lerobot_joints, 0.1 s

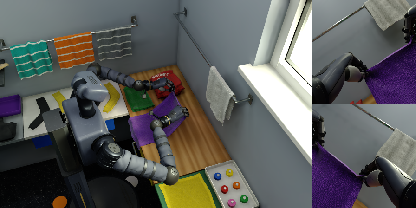R joints 57 29 -77 114 -24 -72 82, 608 -21 988, 78 11 -62, 61 8 79, 0, tips 14 41 124, 22 51 126, 5 50 127, -13 47 122, -28 49 109. L joints 61 61 -77 111 -29 -27 104, 635 180 988, 72 -32 -62, -57 25 -79, 0, tips 15 -40 125, 21 -53 126, 2 -50 125, -12 -47 122, -28 -49 109. Torso joints 654. Base. Camera -101 -1083 2397, 30 62 -73, 90 -44 -1
{"right_j1.pos": 56.9, "right_j2.pos": 28.9, "right_j3.pos": -76.9, "right_j4.pos": 114.0, "right_j5.pos": -24.2, "right_j6.pos": -72.0, "right_j7.pos": 81.9, "right_grip.pos": 0, "right_thumb_x.pos": 14.3, "right_thumb_y.pos": 40.7, "right_thumb_z.pos": 124.2, "right_index_x.pos": 22.4, "right_index_y.pos": 50.9, "right_index_z.pos": 125.9, "right_middle_x.pos": 4.6, "right_middle_y.pos": 50.0, "right_middle_z.pos": 126.7, "right_ring_x.pos": -12.7, "right_ring_y.pos": 47.4, "right_ring_z.pos": 122.0, "right_little_x.pos": -27.9, "right_little_y.pos": 49.3, "right_little_z.pos": 109.3, "left_j1.pos": 60.8, "left_j2.pos": 60.5, "left_j3.pos": -77.3, "left_j4.pos": 110.7, "left_j5.pos": -29.2, "left_j6.pos": -26.5, "left_j7.pos": 103.6, "left_grip.pos": 0, "left_thumb_x.pos": 14.9, "left_thumb_y.pos": -40.2, "left_thumb_z.pos": 125.0, "left_index_x.pos": 21.0, "left_index_y.pos": -53.0, "left_index_z.pos": 126.4, "left_middle_x.pos": 1.6, "left_middle_y.pos": -49.8, "left_middle_z.pos": 124.9, "left_ring_x.pos": -12.4, "left_ring_y.pos": -47.1, "left_ring_z.pos": 121.8, "left_little_x.pos": -27.7, "left_little_y.pos": -48.7, "left_little_z.pos": 109.0, "t1.pos": 654.2, "forward.pos": 0.0, "left.pos": 0.0, "turn_left.pos": 0.0}

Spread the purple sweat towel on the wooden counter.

{"right_j1.pos": 57.2, "right_j2.pos": 27.9, "right_j3.pos": -76.2, "right_j4.pos": 108.4, "right_j5.pos": -19.4, "right_j6.pos": -68.9, "right_j7.pos": 81.3, "right_grip.pos": 0, "right_thumb_x.pos": 20.7, "right_thumb_y.pos": 79.2, "right_thumb_z.pos": 102.2, "right_index_x.pos": 17.8, "right_index_y.pos": 26.1, "right_index_z.pos": 112.6, "right_middle_x.pos": 5.0, "right_middle_y.pos": 35.5, "right_middle_z.pos": 118.2, "right_ring_x.pos": -12.7, "right_ring_y.pos": 47.4, "right_ring_z.pos": 122.0, "right_little_x.pos": -27.8, "right_little_y.pos": 50.1, "right_little_z.pos": 109.3, "left_j1.pos": 65.7, "left_j2.pos": 56.8, "left_j3.pos": -82.6, "left_j4.pos": 104.9, "left_j5.pos": -21.5, "left_j6.pos": -25.7, "left_j7.pos": 98.9, "left_grip.pos": 0, "left_thumb_x.pos": 21.0, "left_thumb_y.pos": -82.1, "left_thumb_z.pos": 100.6, "left_index_x.pos": 19.0, "left_index_y.pos": -28.3, "left_index_z.pos": 113.9, "left_middle_x.pos": 4.9, "left_middle_y.pos": -39.7, "left_middle_z.pos": 119.2, "left_ring_x.pos": -12.4, "left_ring_y.pos": -47.3, "left_ring_z.pos": 121.8, "left_little_x.pos": -27.1, "left_little_y.pos": -49.2, "left_little_z.pos": 108.7, "t1.pos": 654.2, "forward.pos": -0.2, "left.pos": 0.0, "turn_left.pos": 0.0}
